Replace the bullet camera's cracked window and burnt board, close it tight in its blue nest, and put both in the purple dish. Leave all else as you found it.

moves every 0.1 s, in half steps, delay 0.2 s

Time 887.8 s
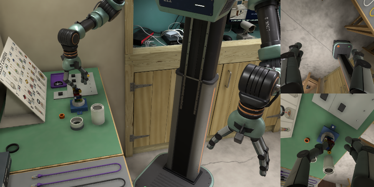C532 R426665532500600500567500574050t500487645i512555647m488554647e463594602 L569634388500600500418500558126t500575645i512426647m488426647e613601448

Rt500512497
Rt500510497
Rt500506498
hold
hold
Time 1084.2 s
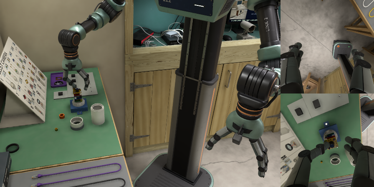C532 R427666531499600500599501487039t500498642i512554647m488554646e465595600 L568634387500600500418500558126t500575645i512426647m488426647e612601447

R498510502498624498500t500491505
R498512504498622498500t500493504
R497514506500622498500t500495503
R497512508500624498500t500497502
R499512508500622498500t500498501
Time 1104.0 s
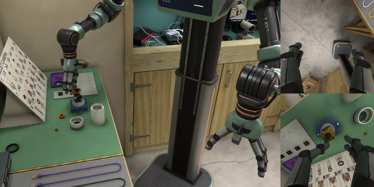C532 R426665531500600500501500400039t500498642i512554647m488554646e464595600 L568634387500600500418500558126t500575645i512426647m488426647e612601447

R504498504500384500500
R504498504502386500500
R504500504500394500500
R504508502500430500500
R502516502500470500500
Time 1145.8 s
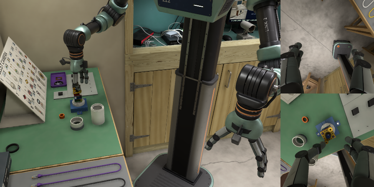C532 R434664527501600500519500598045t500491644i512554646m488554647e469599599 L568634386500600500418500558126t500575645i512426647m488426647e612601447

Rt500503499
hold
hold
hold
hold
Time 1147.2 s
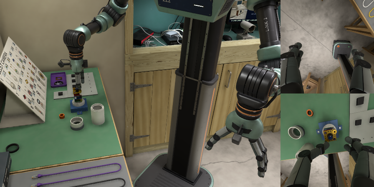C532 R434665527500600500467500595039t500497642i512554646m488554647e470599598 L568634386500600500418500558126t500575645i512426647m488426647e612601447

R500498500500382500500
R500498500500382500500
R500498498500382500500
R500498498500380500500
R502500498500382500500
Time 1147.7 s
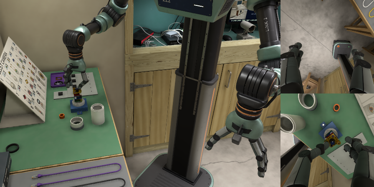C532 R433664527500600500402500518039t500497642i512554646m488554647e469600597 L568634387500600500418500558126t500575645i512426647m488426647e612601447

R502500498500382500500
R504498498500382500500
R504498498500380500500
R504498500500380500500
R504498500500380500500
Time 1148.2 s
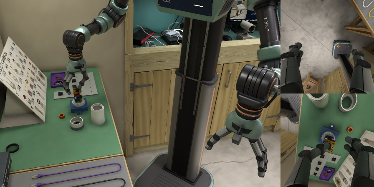C532 R434665526500600500435500424039t500497642i512554646m488554647e470601596 L568634387500600500418500558126t500575645i512426647m488426647e612601447

R504498502500380500500
R504498502500382500500
R504498502500382500500
R504498502500382500500
R504498502500380500500
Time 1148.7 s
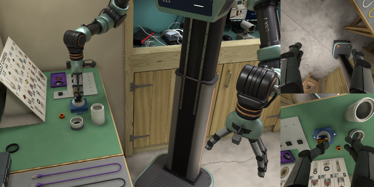C532 R434664526500600500534500406039t500497642i512554646m488554647e471601597 L568634387500600500418500558126t500575645i512426647m488426647e612601447

R504498504500380500500
R504500504500382500500
R502500504500382500500
R502498504500382500500
R501498506500380500500
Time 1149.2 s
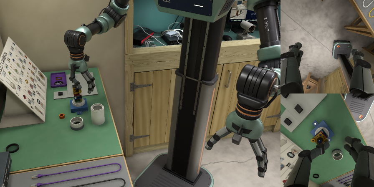C532 R435665526500600500599500484039t500497642i512554646m488554647e471600597 L568634387500600500418500558126t500575645i512426647m488426647e612601447

R501498506500382500500
R500498504500382500500
R500506502500416500500
R500516502500462500500
R502516502500490500500
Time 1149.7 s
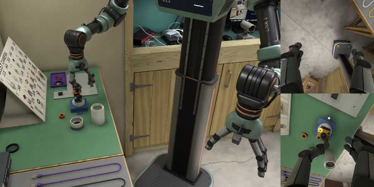C532 R434665527500600500572500570039t500497642i512554646m488554647e470600598 L568634387500600500418500558126t500575645i512426647m488426647e612601447

R502508504500500500500
R504508504500534500500t500497502
R504508504500580500500t500496504
R504508502500612498500t500494505
R504508502500620498500t500491506
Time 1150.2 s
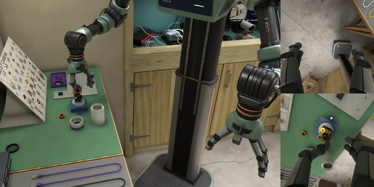C532 R434666527499600500582501558037t500500640i512554646m488554647e471601597 L568634386500600500418500558126t500575645i512426647m488426647e612601447

R504508502500622498500t500489507
R502510500500622498500t500487507
R500510500500622498500t500486506
R498512500500624500500
R496514500500620500500t500488503
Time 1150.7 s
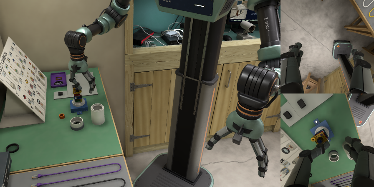C532 R435665526500600500591500458040t500497644i512554646m488554647e471601596 L569634387500600500418500558126t500575645i512426647m488426647e612601447

R496514502500622500500t500491502
R494512503498622498500t500493501
R494512503498622498500t500497502
R495510506500620500500t500500502
R497508506500622500500t500502503
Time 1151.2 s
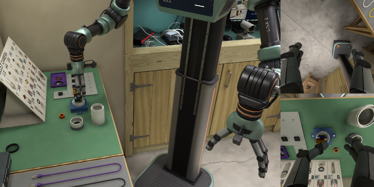C532 R434666525500600500509500400042t500495641i512554646m488554647e471602596 L568634386500600500418500558126t500575645i512426647m488426647e612601447

R498508504500622500500t500505502
R496510504500622500500t500504502
R496510504500620500500t500501503
R496510504498624500500t500496504
R495512506498624500500t500491504
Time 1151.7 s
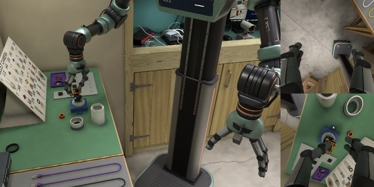C532 R434666526500600500418500443034t500502642i512554646m488554647e471601596 L569634387500600500418500558126t500575645i512426647m488426647e612601447

R495512506500622500500t500486503
R495512506500624500500t500483502
R499512506500622500500t500482501
R503510506500620500500t500482502
R506508505500620500500t500486505
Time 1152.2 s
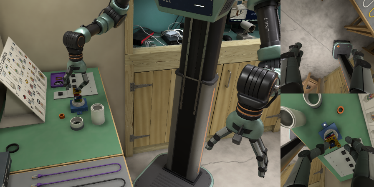C532 R433666527500600500410500544041t500495640i512554646m488554647e470601597 L568634386500600500418500558126t500575645i512426647m488426647e612601447

R506506505500622500500t500495506
R506506503500624500500
R504508502500620500500t500496505
R502504502500598500500
R502492504500558500500
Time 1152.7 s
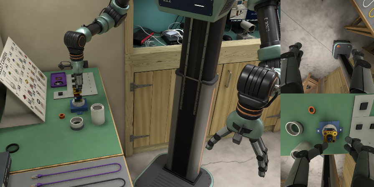C532 R434666527500600500494500600041t500495641i512554646m488554647e471600597 L568634387500600500418500558126t500575645i512426647m488426647e612601447

R502486504
Rt500495503
R502494502
hold
hold
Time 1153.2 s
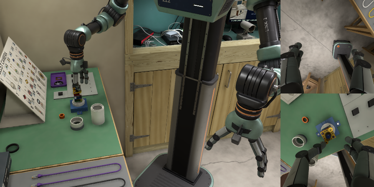C532 R434664527500600500519500598049t500488646i512554646m488554647e470599599 L568634386500600500418500558126t500575645i512426647m488426647e612601447

Rt500506498
Rt500509497
Rt500509496
hold
hold
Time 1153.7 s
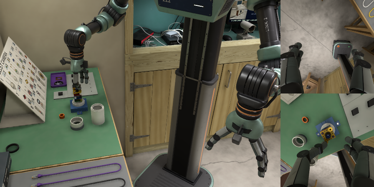C532 R434664527500600500519500598043t500493644i512554646m488554647e470599599 L568634386500600500418500558126t500575645i512426647m488426647e612601447

hold
Rt500501500
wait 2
R500500502500454500500
R498502502500406500500
R498502500500384500500
R498500500500384500500
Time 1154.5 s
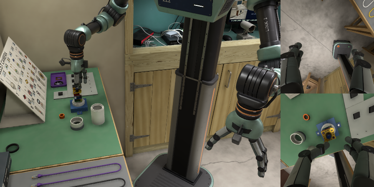C532 R434665528500600500487500599039t500498642i512554646m488554647e470599598 L568634387500600500418500558126t500575645i512426647m488426647e612601447

R498498500500384500500
R500498500500382500500
R500498500500382500500
R500498500500380500500
R500498498500382500500
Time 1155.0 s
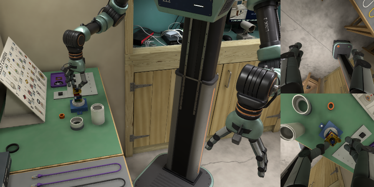C532 R433665527500600500408500538039t500498642i512554646m488554647e469600598 L568634387500600500418500558126t500575645i512426647m488426647e612601447

R502500498500380500500
R502500498500380500500
R504498498500380500500
R504498498500382500500
R504498498500382500500
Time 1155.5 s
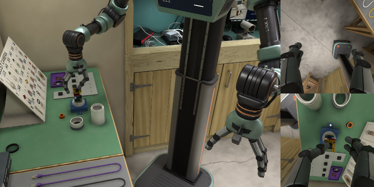C532 R433665526500600500421500439039t500498642i512554646m488554647e470600597 L568634387500600500418500558126t500575645i512426647m488426647e612601447

R504498500500382500500
R504498500500380500500
R504498502500380500500
R504498502500380500500
R504498504500380500500
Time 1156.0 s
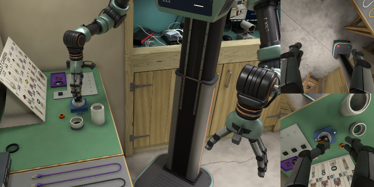C532 R434665526500600500514500401039t500498642i512554646m488554647e471601596 L568634387500600500418500558126t500575645i512426647m488426647e612601447

R504500504500380500500
R504498504500382500500
R504498504500382500500
R502498504500382500500
R502500504500382500500
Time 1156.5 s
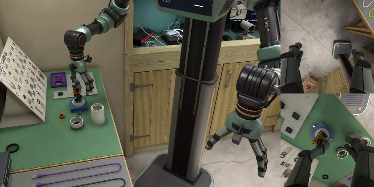C532 R435665526500600500593500464039t500498642i512554646m488554647e471601597 L568634387500600500418500558126t500575645i512426647m488426647e612601447

R502500504500382500500
R500498504500382500500
R500498504500382500500
R500506504500412500500
R502516504500460500500
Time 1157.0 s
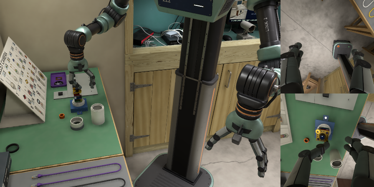C532 R434665527500600500584500555039t500498642i512554646m488554647e470600598 L568634387500600500418500558126t500575645i512426647m488426647e612601447

R502514502
R504508504500502500500
R504508504500536500500t500497502
R502508504500580498500t500495504
R502508502500612498500t500492505
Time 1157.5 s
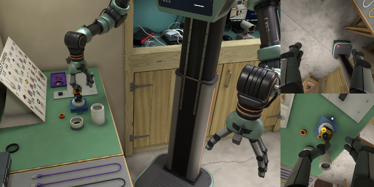C532 R434666527500600500566500575037t500500640i512554646m488554647e471601597 L568634386500600500418500558126t500575645i512426647m488426647e612601447

R504508502500620498500t500490506
R504508500500620500500t500489507
R502508500500622500500t500488507
R500510500500622498500t500488506
R498512498500622498500
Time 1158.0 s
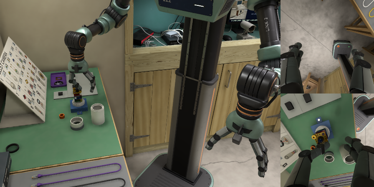C532 R435666526499600500597501478039t500497643i512554646m488554647e472601597 L568634387500600500418500558126t500575645i512426647m488426647e612601447

R496512500500622498500
R496512502500622500500t500491503
R496512504500622500500t500493502
R496512504498622500500t500495502
R496512504498624500500t500497502
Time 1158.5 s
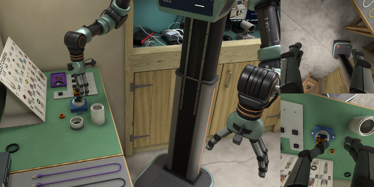C532 R435666526500600500539500408041t500496643i512554646m488554647e472602596 L568634386500600500418500558126t500575645i512426647m488426647e612601447

R497510506500620500500t500498502
R497510506500622498500t500499503
R498510504498622498500
R496510504498622500500t500497504
R497510506500624500500t500496505
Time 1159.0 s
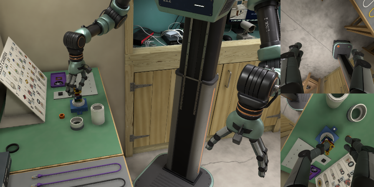C532 R434666526500600500432500427038t500499642i512554646m488554647e471601596 L568634387500600500418500558126t500575645i512426647m488426647e612601447

R497510506500624500500t500494505
R497512506500622500500t500492504
R497512506500620500500t500490503
R497512506500622500500t500488502
R499512506500622500500t500487502
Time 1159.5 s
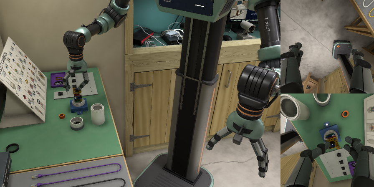C532 R434666527500600500403500524038t500499643i512554646m488554647e470601597 L568634386500600500418500558126t500575645i512426647m488426647e612601447

R501510506500622500500t500488502
R504510504500620500500
R504508502500620500500t500492505
R506508503500622500500t500499504
R504502502500600500500t500501504
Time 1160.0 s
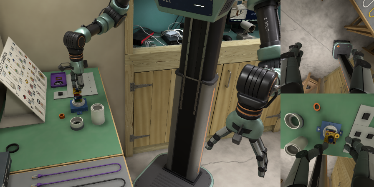C532 R434666527500600500474500596042t500495640i512554646m488554647e471600597 L568634387500600500418500558126t500575645i512426647m488426647e612601447

R502490502500556500500
R502486504t500499503
R502488502
hold
hold
